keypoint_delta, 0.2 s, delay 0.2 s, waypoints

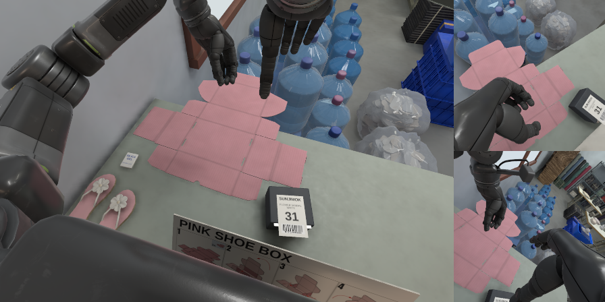R 71 207 298, 0 100 -1, 29 0 96, 96, tips 15 -12 123, 21 106 124, 4 106 125, -13 107 122, -28 104 102. L -3 337 433, 13 78 -62, -49 -49 -72, 30, tips 15 -24 124, 21 -69 125, 4 -70 125, -13 -70 122, -28 -72 109. Base. Head 17 56. Camera 667, 0 83 55, 100 0 0

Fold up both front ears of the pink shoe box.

R500500499499500502499500502 L503510497496506503505505509t500499500i500500500m500500499r500500500l501500500 B501500500
